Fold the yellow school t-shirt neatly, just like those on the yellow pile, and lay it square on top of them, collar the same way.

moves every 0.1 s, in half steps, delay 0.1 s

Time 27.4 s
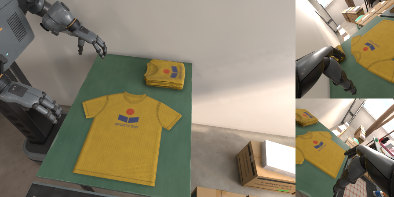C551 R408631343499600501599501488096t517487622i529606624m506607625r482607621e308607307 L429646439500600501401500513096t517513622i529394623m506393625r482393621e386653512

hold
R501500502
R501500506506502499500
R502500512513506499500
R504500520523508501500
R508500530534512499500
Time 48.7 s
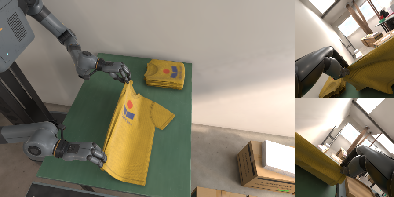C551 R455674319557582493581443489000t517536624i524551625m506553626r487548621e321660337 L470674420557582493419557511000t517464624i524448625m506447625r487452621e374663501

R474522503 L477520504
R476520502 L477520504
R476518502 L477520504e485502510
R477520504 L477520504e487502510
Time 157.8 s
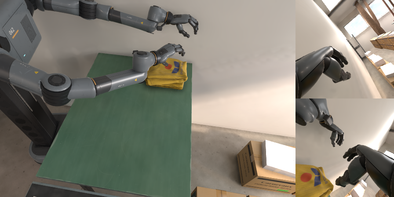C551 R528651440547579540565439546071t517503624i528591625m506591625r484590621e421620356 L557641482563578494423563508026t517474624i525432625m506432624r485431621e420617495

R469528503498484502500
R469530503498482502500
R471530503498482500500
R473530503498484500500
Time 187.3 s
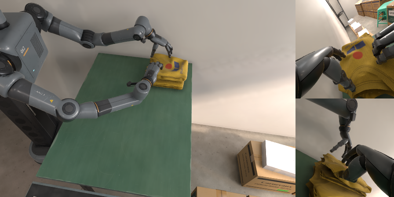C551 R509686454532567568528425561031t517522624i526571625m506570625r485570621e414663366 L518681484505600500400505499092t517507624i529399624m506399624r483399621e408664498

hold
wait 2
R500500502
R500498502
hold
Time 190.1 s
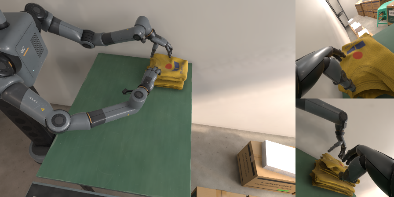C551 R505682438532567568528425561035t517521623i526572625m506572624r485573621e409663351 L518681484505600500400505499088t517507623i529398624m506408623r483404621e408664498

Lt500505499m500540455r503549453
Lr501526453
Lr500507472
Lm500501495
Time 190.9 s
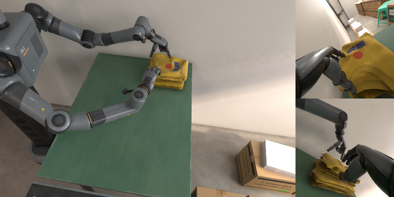C551 R505682438532567568528425561035t517521623i526572625m506572624r485573621e409663351 L518681484505600501400505498070t516513622i529397624m506456575r487460567e408664498

L490498512505488505500
L489498514507486505500
L489498514509486506500
L489498514509486508500
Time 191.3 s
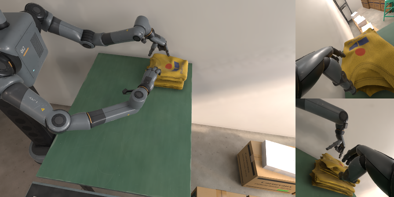C551 R505682438532567568528425561035t517521623i526572625m506572624r485573621e409663351 L516681487501600506401501489070t516513622i529397624m506456575r487460567e409664497

L487500516509484508500
L487500518509484508500
L489502518509484508500
L491502519509482508500
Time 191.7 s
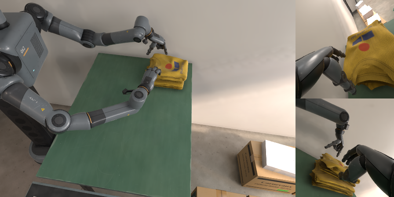C551 R505682438532567568528425561035t517521623i526572625m506572624r485573621e409663351 L513681491494599512403497477070t516513622i529397624m506456575r487460567e409663497

L489506516511482508500
L489508516511484508500
L491508517509486508500
L493508517507486507500
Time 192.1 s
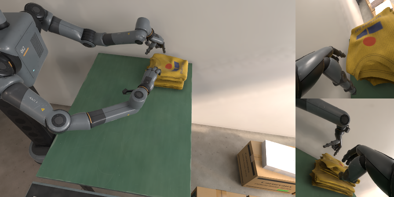C551 R505682438532567568528425561035t517521623i526572625m506572624r485573621e409663351 L511682495487598518407494465070t516513622i529397624m506456575r487460567e410661496

L493508515507486507500
L494508513507488505500
L496508509507490505500
L497506508
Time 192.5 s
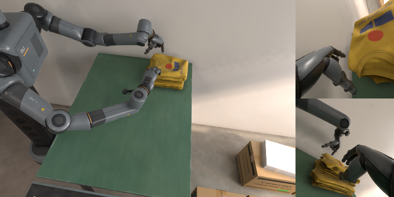C551 R505682438532567568528425561035t517521623i526572625m506572624r485573621e409663351 L509684498481596521411492456070t516513622i529397624m506456575r487460567e411659495

L497502504502498502500
hold
hold
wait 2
L500506502
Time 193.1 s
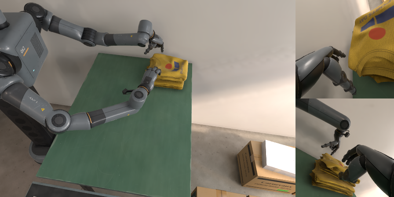C551 R505682438532567568528425561035t517521623i526572625m506572624r485573621e409663351 L509684499479595522412491454070t516513622i529397624m506456575r487460567e412659495

L499514504
L501524504
L501528504
L500528502
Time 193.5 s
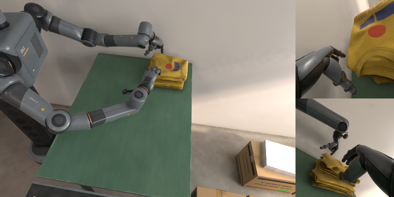C551 R505682438532567568528425561035t517521623i526572625m506572624r485573621e409663351 L509688499478595522412491454070t516513622i529397624m506456575r487460567e411659495

L500528500
L500524498
L500518498
L499512496
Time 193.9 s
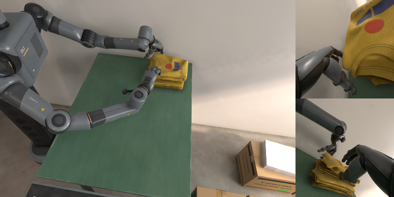C551 R505682438532567568528425561035t517521623i526572625m506572624r485573621e409663351 L509693499479595522412491454070t516513622i529397624m506456575r487460567e410661495

L497506493
L497502493
L497500491
L496500491500498500500
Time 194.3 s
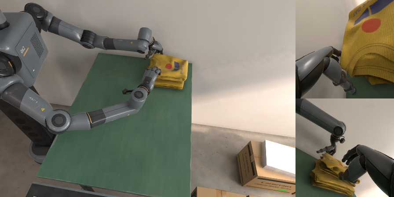C551 R505682438532567568528425561035t517521623i526572625m506572624r485573621e409663351 L508695498479595522412491454070t516513622i529397624m506456575r487460567e410662494

L496498491
L496500491500498500500
L496500491i500498499
L496500491500498500500i500498499
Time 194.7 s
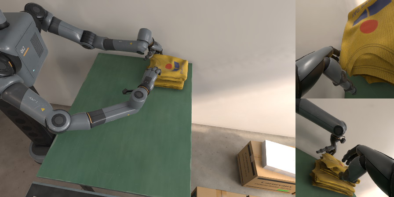C551 R505682438532567568528425561035t517521623i526572625m506572624r485573621e409663351 L508695496479595522412491453070t516513622i529397624m506456575r487460567e410663493

L496500489500498500500i500497499
L496500489500498500500
L496500491i501495498
L496500491500498500500
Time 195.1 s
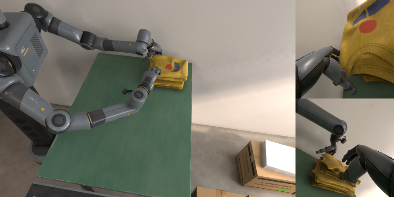C551 R505682438531567568528425561035t517521623i526572625m506572624r485573621e409663351 L507695494478595521413491451071t516513622i529395624m506456575r487460567e409663493

L497500491
hold
L498500498
hold
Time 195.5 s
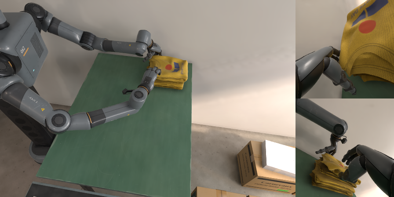C551 R505682438532567568528425561035t517521623i526572625m506572624r485573621e409663351 L506695493478595521414491450071t516513622i529395624m506456575r487460567e409663492

hold
hold
L501496504500502500500e502498511
L502492511500504500500e503496519
L503488515500506500500
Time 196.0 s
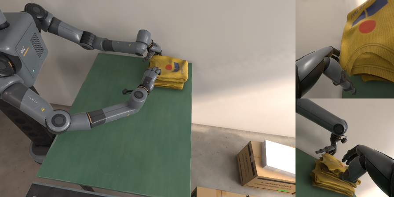C551 R505682438532567568528425561035t517521623i526572625m506572624r485573621e409663351 L506694493479595522413491451070t516513622i529396624m506456575r487460567e409663493

L506484513500510500500i500498499
L508478510502514498500
L511474508503518496500i500498499
L514476511503522496500
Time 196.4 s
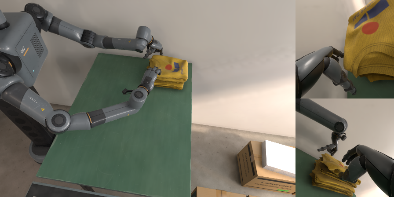C551 R505682438532567568528425561035t517521623i526572625m506572624r485573621e409663351 L508691496481595524409492459069t516513622i529398625m506456575r487460567e410662496

L516480511505526497500
L516488511505526497500
L516494511505528495500
L516498511505528495500
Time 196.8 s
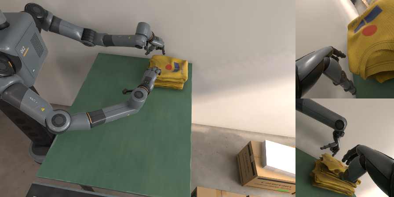C551 R505682438532567568528425561035t517521623i526572625m506572624r485573621e409663351 L511687498487595529404495474069t516513622i529399625m506456575r487460567e409662499

L517500509505526497500
L517500509503524496500
L515504507503520496500
L515510505503518496500
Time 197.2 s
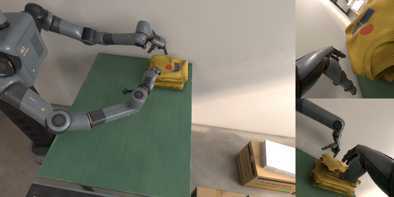C551 R505682438532567568528425561035t517521623i526572625m506572624r485573621e409663351 L516687501497594534400498495069t516513622i529399625m506456575r487460567e409662503

L515516505501516496500
L513520504500512498500
L511522504500508498500
L508520499500506498500
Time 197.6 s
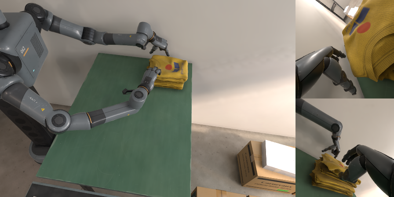C551 R505682438532567568528425561035t517521623i526572625m506572624r485573621e409663351 L519691502501593536400499506069t516513622i529399625m506456575r487460567e408663504

L504518499500504500500
L502516498500504500500
L502512498
L499510496
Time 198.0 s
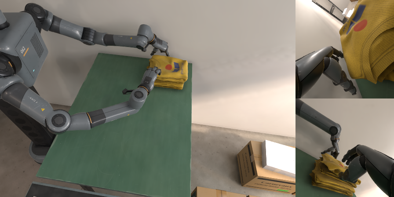C551 R505682438532567568528425561035t517521623i526572625m506572624r485573621e409663351 L520695502503593536400500509069t516513622i529399625m506456575r487460567e408663503

L497506491
L496502491
L496500491
L496500491
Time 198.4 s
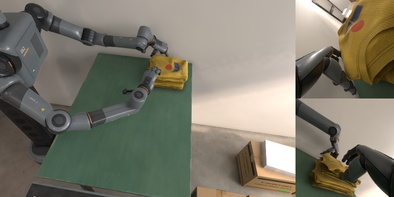C551 R505682438532567568528425561035t517521623i526572625m506572624r485573621e409663351 L520696500503593536400500509069t516513622i529399625m506456575r487460567e408664503

L497500491
L497500491
L495500493
L495500493
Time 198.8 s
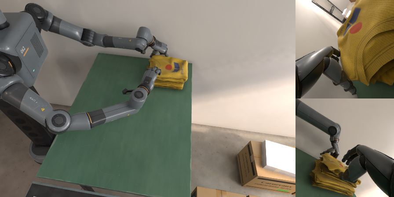C551 R505682438532567568528425561035t517521623i526572625m506572624r485573621e409663351 L519696498503593536400500509069t516513622i529399625m506456575r487460567e407664502

L495500493i501495498
Li501494498
hold
Li501494498
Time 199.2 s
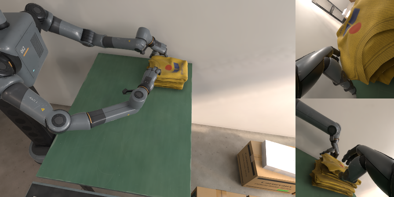C551 R505682438531567568528425561035t517521623i526572625m506572624r485573621e409663351 L518696497503593536400500509070t516513622i529396624m506456575r487460567e407665502

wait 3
L500498498
Li500501500
hold
hold
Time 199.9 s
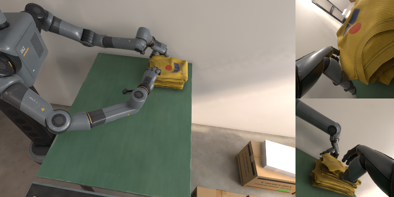C551 R505682438532567568528425561035t517521623i526572625m506572624r485573621e409663351 L518696497503593536400500509072t516513622i529393623m506456575r487460567e407665502

hold
L499494504i500501501
L501490508
L501486508
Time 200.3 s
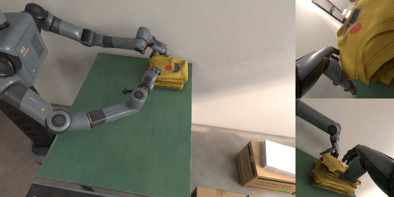C551 R505682438532567568528425561035t517521623i526572625m506572624r485573621e409663351 L518695497503593536400500509072t516513622i529393623m506456575r487460567e407665502

L501482506
L502476502
L502472500498500500500
L502466500494500497500
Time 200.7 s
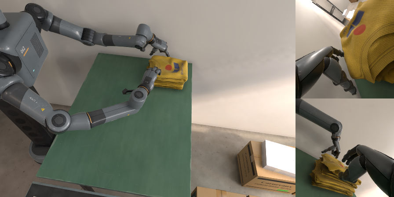C551 R505682438532567568528425561035t517521623i526572625m506572624r485573621e409663351 L519691498503593535400500509071t516513622i529395624m506456575r487460567e408664503

L502462500492498497500
L504464499492498497500
L505468497492500497500
L506472489491500496500
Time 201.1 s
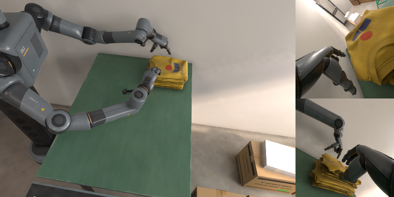C551 R505682438532567568528425561035t517521623i526572625m506572624r485573621e409663351 L519684498505595530400503508071t516513622i529395624m506456575r487460567e409662504

L506474481487498496500
L508478469485498495500
L507482463485500493500
L507486461485500493500
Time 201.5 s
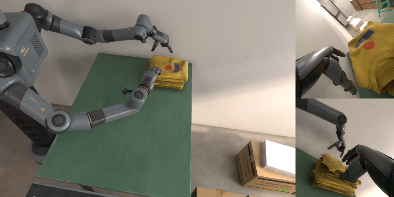C551 R505682438532567568528425561035t517521623i526572625m506572624r485573621e409663351 L521678493509597521401507507071t516513622i529395624m506456575r487460567e410661502

L506488465485500493500
L507490471485500491500
L507494475485500491500
L504496476487502494500
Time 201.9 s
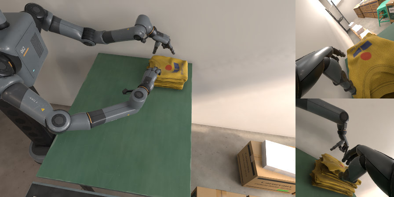C551 R505682438532567568528425561035t517521623i526572625m506572624r485573621e409663351 L523676485515598510401514506071t516513622i529395624m506456575r487460567e410661500

L506496481487502494500
L505498483487502494500
L505500485489502494500
L502500490495500495500
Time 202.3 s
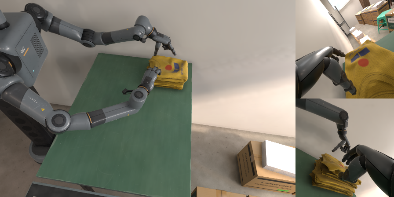C551 R505682438532567568528425561035t517521623i526572625m506572624r485573621e409663351 L524676480519598501402519506071t516513622i529395624m506456575r487460567e409663499

L501498496
hold
hold
Lt501500500
Lt518491502i501493497m500500505r500500501
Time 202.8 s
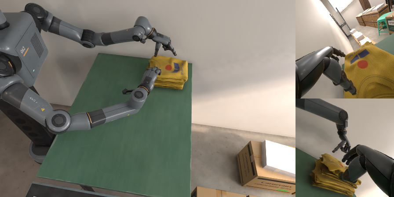C551 R505682438532567568528425561035t517521623i526572625m506572624r485573621e409663351 L525676479521598499402521505071t516513622i529395624m506456575r487460567e408664498

Lt548461498i502482491m500489531r500499517
Lt560431481i503470480m500446549r499477545
Lt540411461i503471477m500403528r494427546
Lt499417454i502482484m500402495r491400514
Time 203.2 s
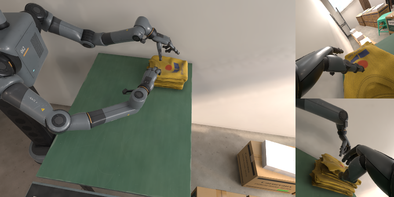C551 R505682438532567568528425561035t517521623i526572625m506572624r485573621e409663351 L525676480521598499402521505049t573467614i531373612m506430619r487452599e408664498

Lt479446468r492419487
Lt479475486i501495495
Lt488492497i501496495m500495494r499489489
L500502500t495497499
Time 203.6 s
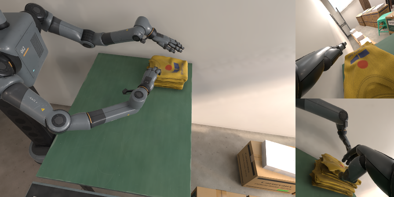C551 R505682438532567568528425561035t517521623i526572625m506572624r485573621e409663351 L525675479521598499402521505028t563400575i533362602m506349603r479359601e409664498

L502506498i500497496
L503512494498500498500t500500499
L503518492499500496500t501500500
L505522493t499500500
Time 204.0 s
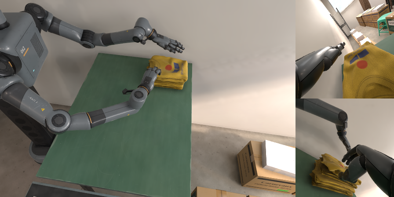C551 R505682438532567568528425561035t517521623i526572625m506572624r485573621e409663351 L525677479522598499403522505027t559397574i533360601m506347601r478356597e408664498

L505524493501500496500
L506524491
L505528493499498496500
L505528493499498494500
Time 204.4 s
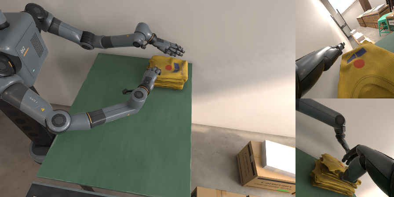C551 R505682438532567568528425561035t517521623i526572625m506572624r485573621e409663351 L527682477524597499403524505027t558397574i533360600m506347601r478356597e407666497

L505530493499500494500
L505530493499500494500
L503530494
L503532496501498496500e493508505
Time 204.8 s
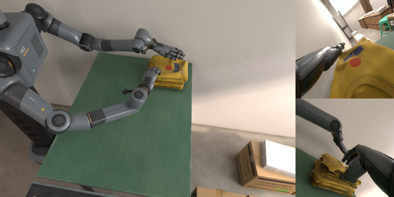C551 R505682438532567568528425561035t517521623i526572625m506572624r485573621e409663351 L528689476528596499404528505027t558397574i533360600m506347601r478356597e406668496

L503530496499500494500e492508513
L502530498499500494500e493506517
L500530498499500494500e492508513
L500528498e492508501
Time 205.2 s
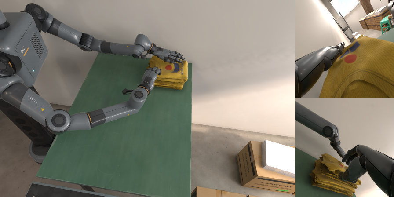C551 R505682438532567568528425561035t517521623i526572625m506572624r485573621e409663351 L529696475532595499405532504027t558397574i533360600m506347601r478356597e404670498

L500524500501498496500e493508495
L500522500501498496500e494508497
L500522500499500496500
L502516500
